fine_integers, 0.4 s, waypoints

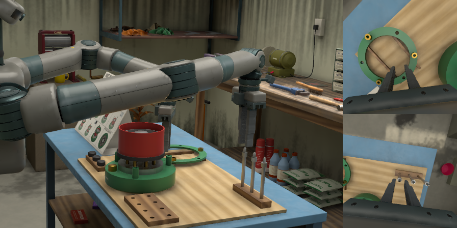R 795 -183 182, 0 0 -100, 0 -100 0, 31. L 694 209 61, 0 0 -100, -53 -85 0, 33. Base. Camera -115 -1632 646, 40 89 -22, 92 -40 4
79462,-18349,18240,31383,51,-8,3054,69386,20926,6145,-30202,8603,-4,3311,0,0,0

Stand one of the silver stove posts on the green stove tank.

79572,-18328,14340,31376,44,-3,3054,69382,20927,6136,-30203,8606,-10,3311,2,-8,2
